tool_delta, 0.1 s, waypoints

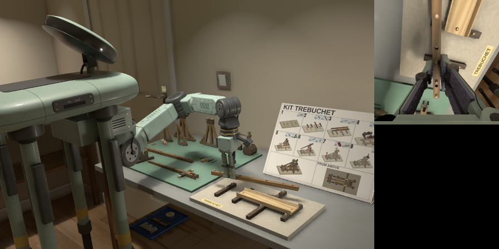R 114 553 1241, -1 100 0, -53 0 -85, 13. Base. Camera 1454, -2 28 96, 100 8 0

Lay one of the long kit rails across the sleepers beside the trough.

R537498520500501526487 B500500500
